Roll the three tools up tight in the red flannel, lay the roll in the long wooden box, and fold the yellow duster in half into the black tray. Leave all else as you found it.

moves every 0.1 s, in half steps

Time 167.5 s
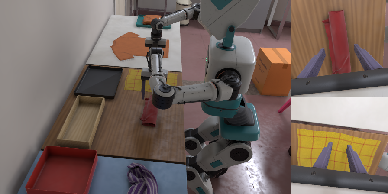C535 R525727656500600500599500490043e590649694 L521725557500600501599500490088e527668483

hold
hold
L502514502
L503528506500498500500
L506540509500496500500
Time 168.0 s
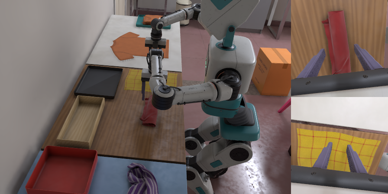C535 R525727656500600500599500490043e590649694 L521728558500600501600500491088e527669483

L506546509500496500497
L503546506
L500542502500500500495
L500536500
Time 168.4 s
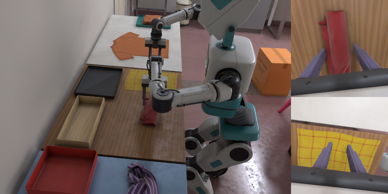C535 R525727656500600500599500490043e590649694 L522738559500600500600500492083e527674484

L500528500500500500463
L500514500
hold
L500498500
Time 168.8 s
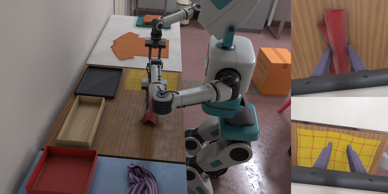C535 R525727656500600500600500490043e590649694 L522741559500600500600500492046e527676484

L500496500
L500496500
L500496500
L500488500
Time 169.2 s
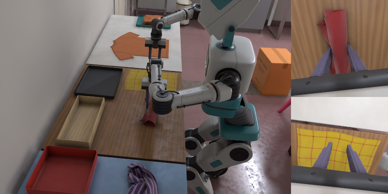C535 R525727656500600500599500490043e590649694 L522741559500600500600500492046e527676484

L500482500
L500486500
L500492500500500500473
hold
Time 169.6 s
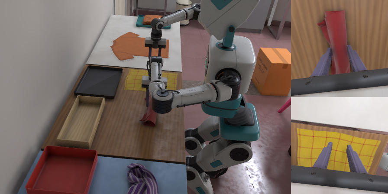C535 R525727656500600500599500490043e590649694 L522738559500600500600500492046e527674484

L500498500
hold
hold
L500500500
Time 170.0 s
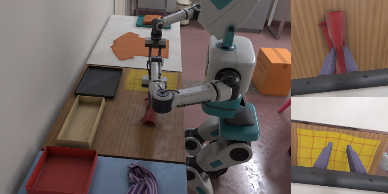C535 R525727656500600500599500490043e590649694 L522737559500600500600500492023e527674484

L500500500500500500493
hold
hold
L492480502500500500490
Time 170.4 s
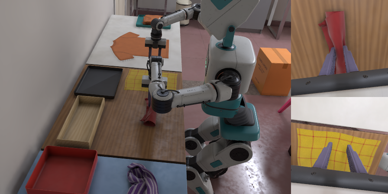C535 R525727656500600500599500490043e590649694 L522737559500600500600500492022e527674484

L484458501
L476438501
L467426498
L452426493e500460502
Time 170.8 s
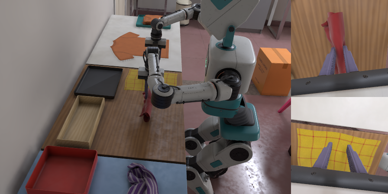C535 R525727656500600500599500490043e590649694 L516723559500600501600500492022e526669485

L434438486500500502500e502466500
L416462476499502504500e503478495
L404482468499504504500
L399494463
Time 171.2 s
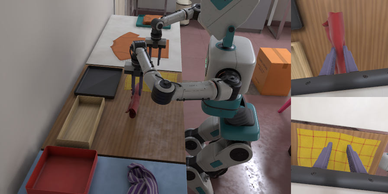C535 R525727656500600500600500490043e590650694 L497716553499600501600501490022e526664485

L399500461501502504500
L397504461501504506500
L397504461499504506500
L397504461499504506500
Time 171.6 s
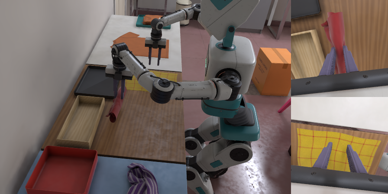C535 R525727656500600500599500490043e590650694 L475716544498600501599503488022e526664487

L397502463499504506500
L399502465499502506500
L404502466500502508500
L423502472
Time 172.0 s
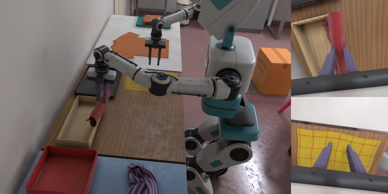C535 R525727656500600500599500490043e590650694 L454717536495600502599505486022e523663499

L447500480499502504500
L472500491499502504500
L489500498
hold
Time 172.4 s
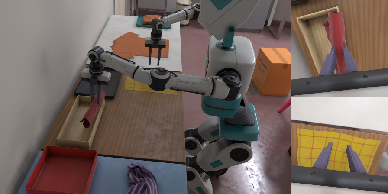C535 R525727656500600500600500490043e590650694 L449717534493600502599507485022e523662507

hold
hold
hold
hold
hold
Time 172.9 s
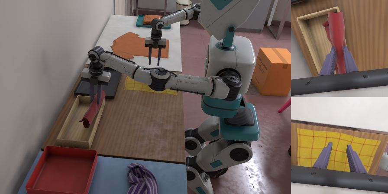C535 R525727656500600500599500490043e590650694 L449717534493600502599507485022e523662507

hold
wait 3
L486496491501496504500
L474498481500492510500
L467510476501492514500
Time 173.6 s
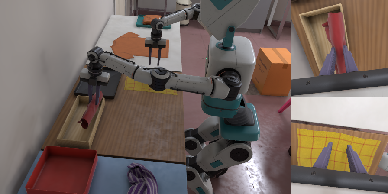C535 R525727656500600500599500490043e590650694 L446717532490599501599511488022e523662506

L464526474503492514500
L476542482502494510500
L491550494e500522480
L496548501e497518496
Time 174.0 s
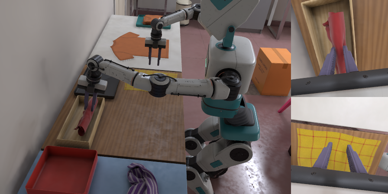C535 R525727656500600500600500490043e590650694 L441726528483598502598517492022e523667501

L496538499e498516502
L496530501
L494522499
L494518501
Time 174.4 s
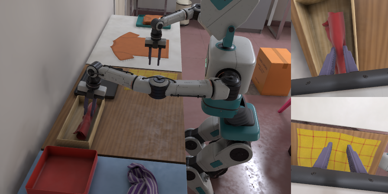C535 R525727656500600500599500490043e590650694 L440733528483598502598517492022e523670502

L494516501500500500518
L496510501
L498504500
hold
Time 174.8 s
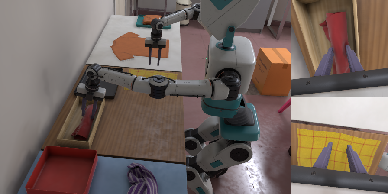C535 R525727656500600500599500490043e590650694 L439735528483598502598517492040e523671505

hold
hold
hold
hold
